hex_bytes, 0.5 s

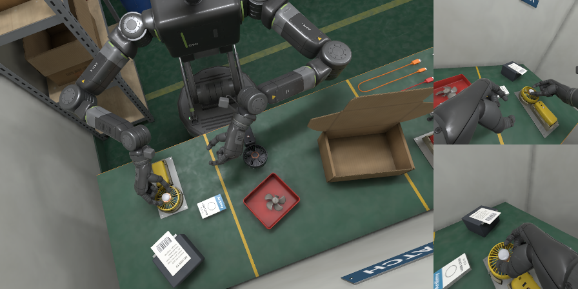R -288 922 138, 55 75 -37, -56 1 -83, 22, tips 15 21 124, 15 73 126, 6 44 69, -10 41 62, -22 39 57. L -116 856 259, -75 65 -13, -17 0 98, 21, tips 15 -22 124, 16 -72 126, 6 -44 74, -10 -40 66, -21 -39 59. Base. Camera 998, -11 94 32, 99 11 0

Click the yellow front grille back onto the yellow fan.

82B90842E7F58FA7E8AC77FE7C580080184880180080183280180181F80780980F800800800800800800C67800800800800800800800800800800800800800800800800800800
